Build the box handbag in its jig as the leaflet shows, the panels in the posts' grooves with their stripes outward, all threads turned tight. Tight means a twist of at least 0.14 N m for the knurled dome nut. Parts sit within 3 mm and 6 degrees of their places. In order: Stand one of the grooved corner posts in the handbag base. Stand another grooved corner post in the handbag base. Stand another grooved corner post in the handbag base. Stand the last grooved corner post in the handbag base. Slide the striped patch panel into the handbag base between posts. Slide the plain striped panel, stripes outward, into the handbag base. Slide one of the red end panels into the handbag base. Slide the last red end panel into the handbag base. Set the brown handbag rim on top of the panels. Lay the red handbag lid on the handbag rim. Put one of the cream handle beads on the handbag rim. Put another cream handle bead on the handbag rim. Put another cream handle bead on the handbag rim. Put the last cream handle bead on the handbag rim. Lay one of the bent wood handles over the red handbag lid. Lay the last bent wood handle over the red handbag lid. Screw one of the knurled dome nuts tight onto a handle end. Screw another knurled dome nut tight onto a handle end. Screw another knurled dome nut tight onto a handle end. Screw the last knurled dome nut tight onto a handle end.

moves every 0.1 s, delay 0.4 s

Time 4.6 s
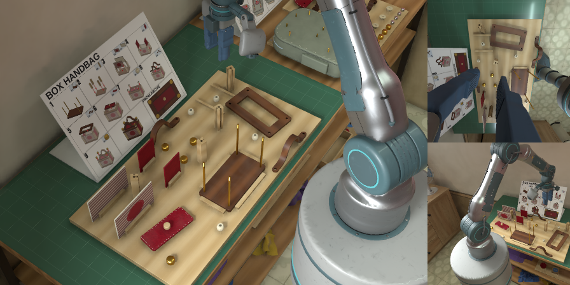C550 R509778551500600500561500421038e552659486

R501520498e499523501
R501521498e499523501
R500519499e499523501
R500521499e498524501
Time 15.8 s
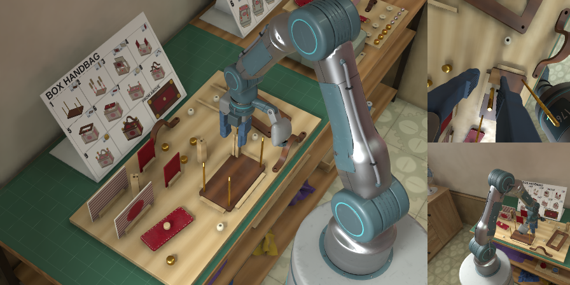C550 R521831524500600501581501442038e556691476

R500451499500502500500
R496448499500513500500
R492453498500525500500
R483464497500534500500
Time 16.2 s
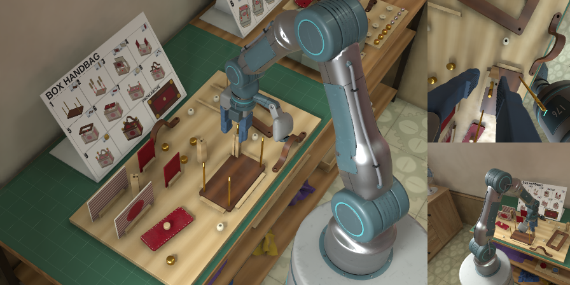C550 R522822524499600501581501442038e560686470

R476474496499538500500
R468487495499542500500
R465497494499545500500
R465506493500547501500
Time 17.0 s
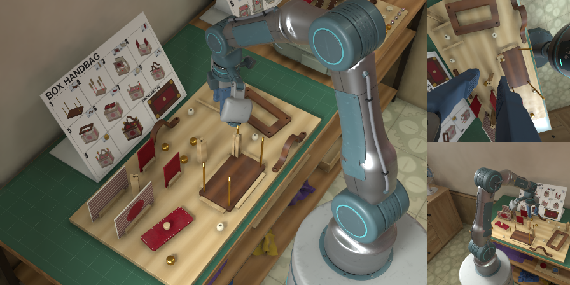C550 R507799522500600500512500401038e560684462

R484533497500541501500
R491530497500531501500
R497522498501521501500
R500513499501510501500
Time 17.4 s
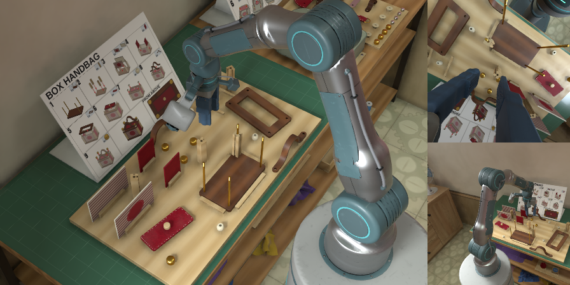C550 R495808520500600500450501414038e550689468

R501506499
hold
hold
hold
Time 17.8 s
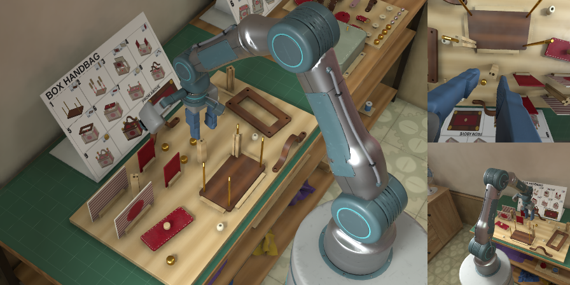C550 R491819520500600500420500440038e545693471

hold
hold
hold
R501506500
R501514500
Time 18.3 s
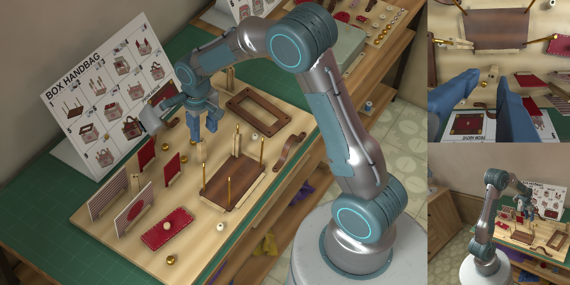C550 R491820520500600501420500441038e545693471

R501521500
R501522500
R502520500
R502515500
R502510500
R502506500
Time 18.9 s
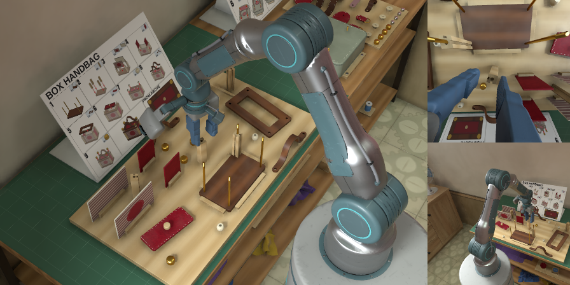C550 R491826520500600501420500441038e542696474

R502502500
hold
R501499500500501500500
R501499500500501500462
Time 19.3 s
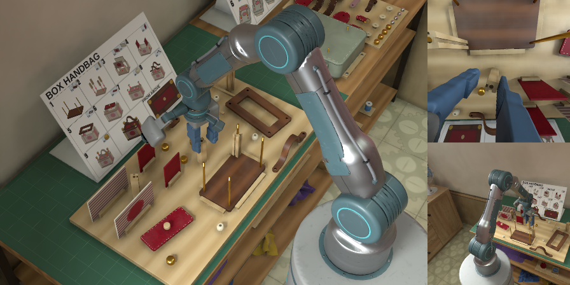C550 R492833520500600501420500441038e540698476

hold
hold
hold
hold
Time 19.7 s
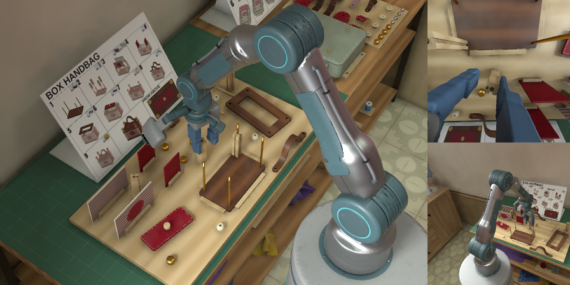C550 R492833520500600501419500441038e540698477

hold
R500488499500501500500
R501475499500505500500
R501458496500517500500
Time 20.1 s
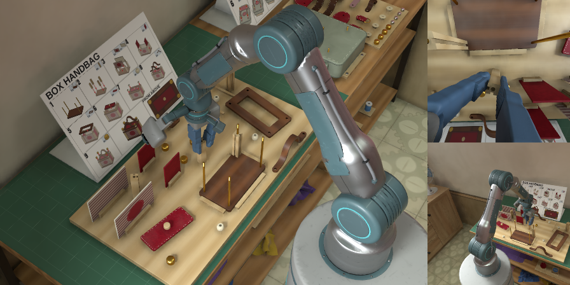C550 R492833520500600501419500441019e540698477

R502449492500530500500
R501445486500539500500
R502448480499543500500
R503453473499545500500
R504458467499545500500
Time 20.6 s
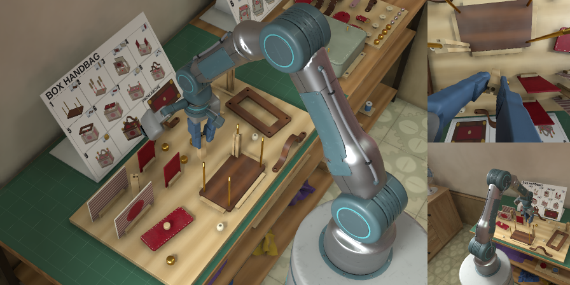C550 R492822519500600501411500454019e546692470

R504464461500542500500
R504470459500536500500
R503481465499526500500
R503492475499516500500
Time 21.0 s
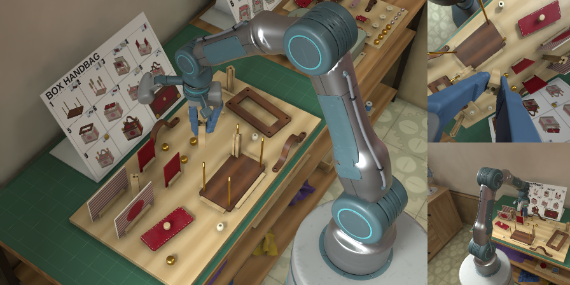C550 R493802511499600500401499513019e556684459

R502503488
R501508496
R501508500
R501506500500500500500
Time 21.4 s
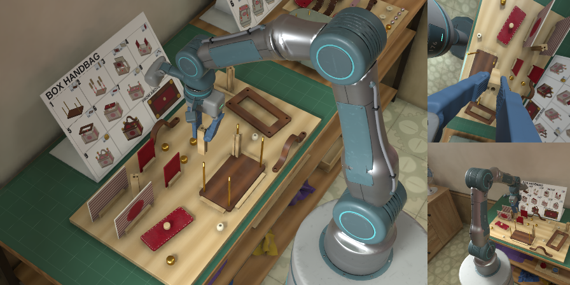C550 R494792496499600501417498555019e563680449

R501503499
R501502499
hold
R501500500
